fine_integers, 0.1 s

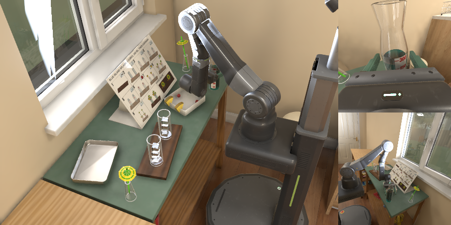R 358 -323 114, -34 -93 -17, -94 34 0, 84. Base. Camera -104 1158 1220, 34 -66 -67, -91 -41 -6
35835,-32277,11387,10497,-14977,8842,8428,0,0,0

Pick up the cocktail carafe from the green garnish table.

35818,-32372,11440,10518,-14984,8819,4428,1,9,3
